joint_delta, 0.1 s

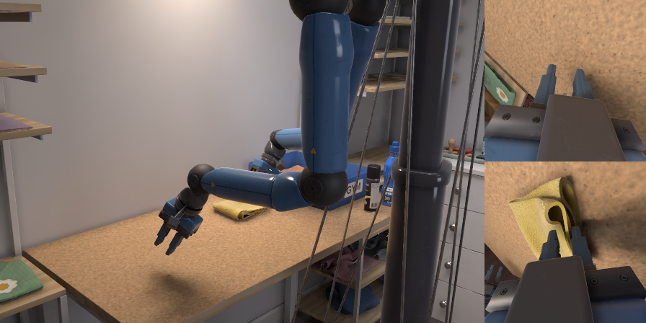R joints 41 13 64 33 -85 -14, 460 -385 44, 27 47 -84, -44 -71 -55, 22. L joints -11 -11 98 -6 -58 -78, 472 161 72, 50 0 -86, -86 1 -50, 29. Torso joints 776. Base. Camera -192 1171 615, 39 -88 -26, -91 -41 1

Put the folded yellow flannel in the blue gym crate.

R503496532477480504507 B500500500
